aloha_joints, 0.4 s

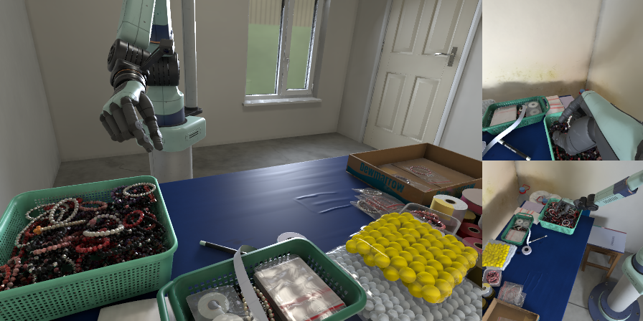R joints -34 25 -8 114 -31 -25 66, 519 337 196, 14 61 -78, 96 12 27, 8, tips 15 30 124, 15 63 126, 6 43 74, -10 40 66, -21 39 59. Camera 912 659 377, -86 -33 -39, -37 93 4
[-0.585, 0.436, -0.135, 1.991, -0.549, -0.429, 1.149, 0.08, 0.015, 0.030, 0.124, 0.015, 0.063, 0.126, 0.006, 0.043, 0.074, -0.010, 0.040, 0.066, -0.021, 0.039, 0.059]

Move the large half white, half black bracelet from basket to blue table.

[-0.459, 0.711, -0.192, 1.763, -0.683, -0.761, 1.055, 0.08, 0.015, 0.030, 0.124, 0.015, 0.063, 0.126, 0.006, 0.043, 0.074, -0.010, 0.040, 0.066, -0.021, 0.040, 0.059]
